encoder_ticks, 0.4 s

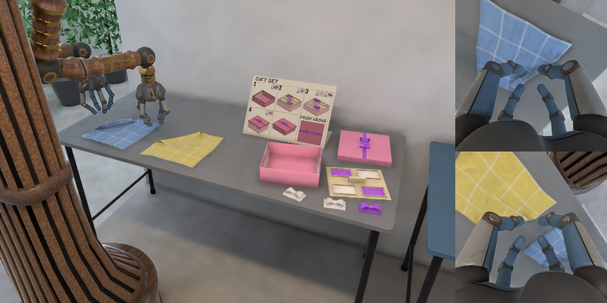R joints 82 -33 -66 100 -30 -85 -107, 485 -102 146, 0 0 -100, 0 100 0, 48, tips 0 -34 179, 34 0 179, 0 34 179, -34 0 179. L joints 80 37 -117 98 38 -76 12, 504 234 130, 2 -12 -99, -92 39 -6, 48, tips 0 34 179, 34 0 179, 0 -34 179, -34 0 179. Torso joints 681. Base. Camera -677 -1068 858, 76 39 -52, 45 -89 -3
2978,1668,1292,3183,1704,1076,833,48,0,-34,179,34,0,179,0,34,179,-34,0,179,2963,2470,718,3167,2481,1181,2185,48,0,34,179,34,0,179,0,-34,179,-34,0,179,681,0,0,2048

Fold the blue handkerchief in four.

2978,1668,1292,3184,1704,1075,833,48,0,-34,179,34,0,179,0,34,179,-34,0,179,2966,2521,650,3186,2471,1212,2155,48,0,34,179,34,0,178,0,-34,178,-34,0,178,680,0,0,2048
